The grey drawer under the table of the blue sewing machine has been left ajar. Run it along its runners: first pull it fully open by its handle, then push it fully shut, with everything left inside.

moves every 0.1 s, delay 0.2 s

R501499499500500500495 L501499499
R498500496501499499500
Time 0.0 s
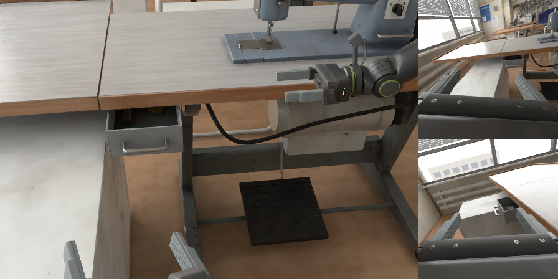C536 R532616462400507496497513599110e638561458 L472596334458507590587529539110e567584292

R493502491503497497487
R486503487506496495500
R481505483508495493488
R475508482510494491500
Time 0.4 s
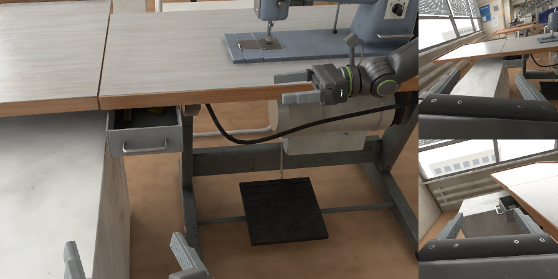C536 R528617459401512492493509599097e637562458 L472596334458507590587529539110e567584292

R470510483513495490489
R467511486514497490500
R465512489514499491490
R465513492514501491500
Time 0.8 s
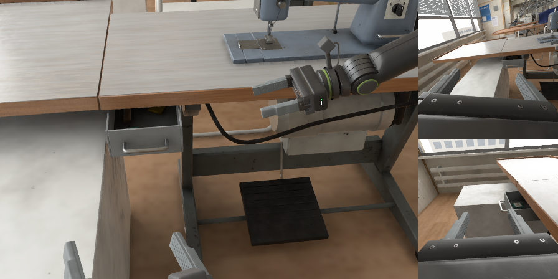C536 R517621452404525489487494599076e632566457 L472596334458507590587529539110e567584292

R465512495514504490489
R465512498514506490500
R466512501513507491490
R468512502512508491500
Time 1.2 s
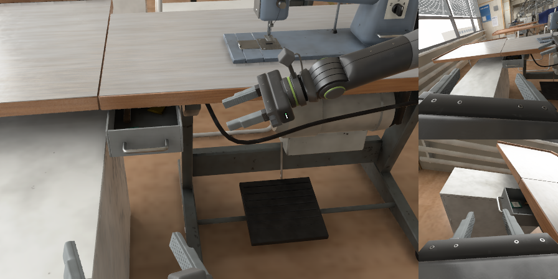C536 R501627449408540499488475596055e620576452 L472596334458507590587529539110e567584292

R469511503512509491489
R471510504511509490500
R473510504511509490500
R474510505511509490500
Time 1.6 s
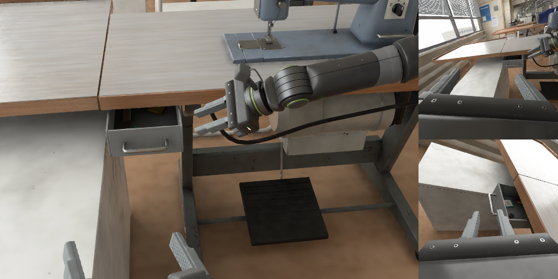C536 R486633450416551519495458591033e605584444 L472596334458507590587529539110e568584292

R475509505511510490500
R477508506511509489500
R479507506510509489500
R482506505509508490500
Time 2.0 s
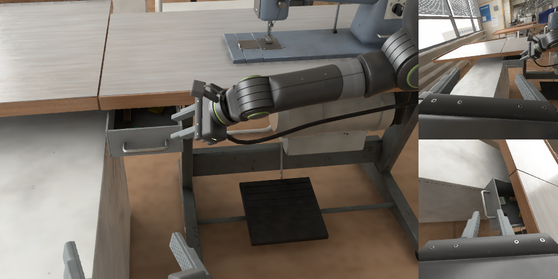C536 R474637452429558540500443582033e587588437 L472596334457507590587529539110e568584292

R486504504508506491500
R490502503507504493500
R493501502505503495500
R496501501503502497500
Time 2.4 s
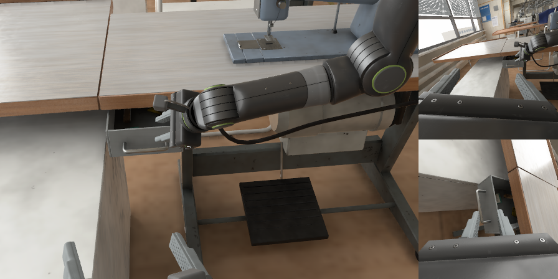C536 R466640454442561555499432574033e570588432 L472596334458507590587529539110e568584292

R499500501
hold
hold
hold
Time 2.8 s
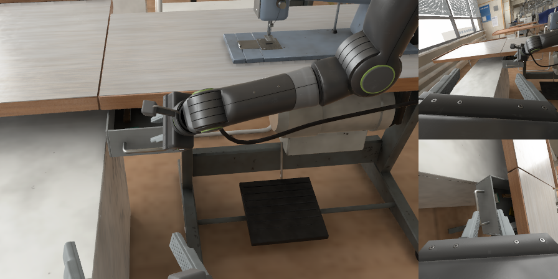C536 R464641455446560559498429571033e564588430 L472596334458507590587529539110e568584292

hold
hold
R502498500
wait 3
R501500500 L501500500
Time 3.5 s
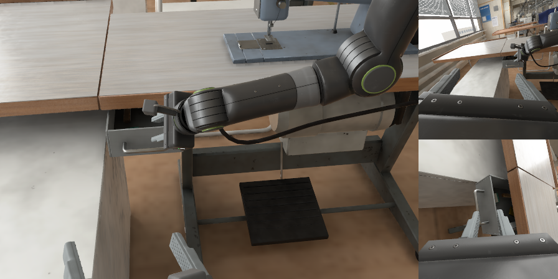C536 R465640455446561558498430571033e565588431 L472596334458507590587529539110e568584292

R501505499e496505499 L501505500e498505500
R500513499e496514499 L501513500e498514500
R500519500e496520500 L501520500e498520500
R501522500e497521500 L501522500e498520500
R501520500e497520499 L501520500e498519500
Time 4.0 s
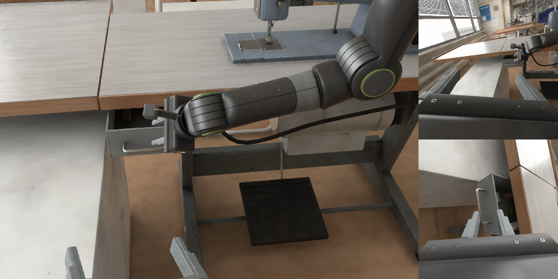C536 R465644455446560558498430571033e565591430 L472599334458507590587529539110e568587292

R501514500e498518500 L501514500e498518500
R501506500e498510500 L501506500e498510500
hold
hold
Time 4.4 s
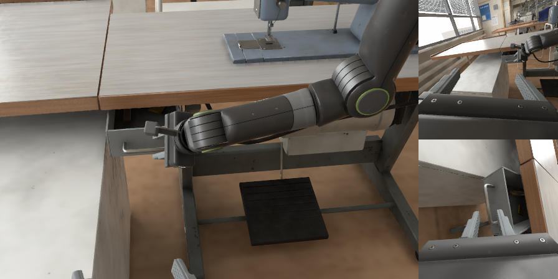C536 R464652455446560558498430571033e565600431 L472608334458507590587529539110e568596292

hold
hold
R496503504501500499491
R490507508501499498500
